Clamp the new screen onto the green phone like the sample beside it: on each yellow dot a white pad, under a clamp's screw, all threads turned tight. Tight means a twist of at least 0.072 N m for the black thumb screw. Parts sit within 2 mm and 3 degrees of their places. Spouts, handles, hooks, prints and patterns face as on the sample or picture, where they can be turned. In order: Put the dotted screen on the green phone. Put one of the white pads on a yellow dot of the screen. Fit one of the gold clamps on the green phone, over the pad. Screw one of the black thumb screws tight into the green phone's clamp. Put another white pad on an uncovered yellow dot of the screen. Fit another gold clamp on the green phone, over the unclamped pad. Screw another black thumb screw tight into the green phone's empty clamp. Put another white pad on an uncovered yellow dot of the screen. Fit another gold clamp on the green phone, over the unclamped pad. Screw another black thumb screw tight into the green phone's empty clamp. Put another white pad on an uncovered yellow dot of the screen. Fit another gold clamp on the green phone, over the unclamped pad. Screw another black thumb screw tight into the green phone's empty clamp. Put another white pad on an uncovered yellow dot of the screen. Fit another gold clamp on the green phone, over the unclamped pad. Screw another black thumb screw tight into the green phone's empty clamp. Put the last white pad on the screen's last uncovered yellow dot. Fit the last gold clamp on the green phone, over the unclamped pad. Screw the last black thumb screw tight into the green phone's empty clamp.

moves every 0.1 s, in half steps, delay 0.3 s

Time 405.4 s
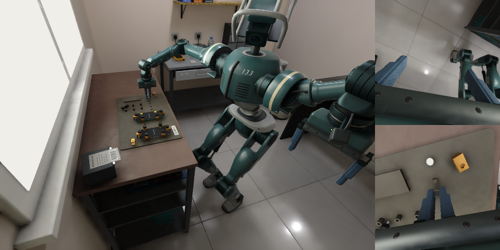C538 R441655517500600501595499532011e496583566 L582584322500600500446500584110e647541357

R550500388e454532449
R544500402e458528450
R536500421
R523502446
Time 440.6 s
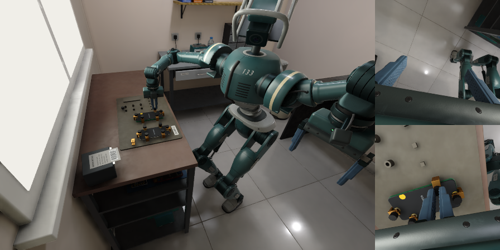C538 R457650479501600499599499517008e481594550 L582584322500600500446500584110e647541357

R500498500
hold
R500500500500496500500
R498500499500468500500
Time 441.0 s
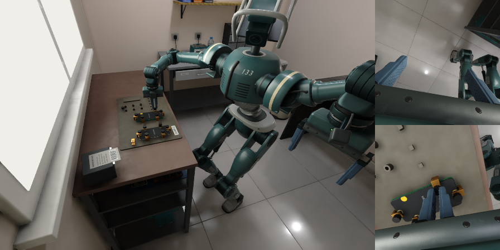C538 R457649479502600500599498513008e481594550 L582584322500600500446500584110e647541357

R498500499499436502500
R500500500499406502500
R502500501499388502500
R500500500497380500500e499490502
R500500500496378502500
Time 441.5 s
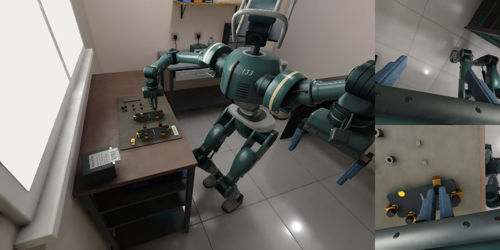C538 R457649479502600500593498536008e481594549 L582584322500600500446500584110e647541357

R500500500496376502500
R500502500499376502500
R500500500499378502500
R500500500499378502500
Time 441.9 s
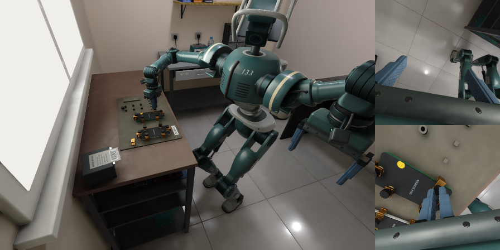C538 R457649479502600500535500594008e481593550 L582584322500600500446500584110e647541357

R500500500496378502500
R500500500496376502500
R500500500497376500500
R500500500499378502500
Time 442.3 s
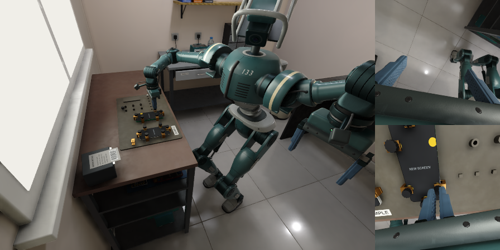C538 R457649479502600500449501586008e481593549 L582584322500600500446500584110e647541357

R500500500499378502500e497490497
R500500500499378502500
R500500500497378500500
R500502500497378500500
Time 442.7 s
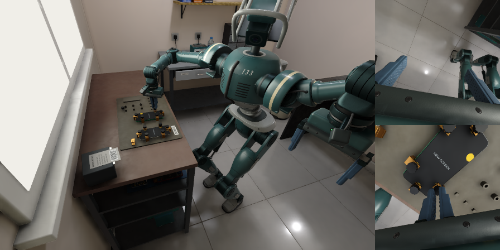C538 R457649479502600500401502513008e481593549 L582584322500600500446500584110e647541357

R500502500497378500500
R500500500496376502500
R500500500497376503500
R500500500499378502500
